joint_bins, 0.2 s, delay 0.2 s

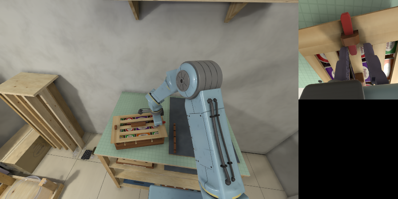R joints -19 41 11 105 -32 44 108, 516 216 105, 2 -8 -100, -97 -26 0, 24. Torso joints 546. Camera 22 196 740, 73 10 -68, 13 -99 0

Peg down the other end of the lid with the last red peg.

140 115 132 143 126 126 129 85 127
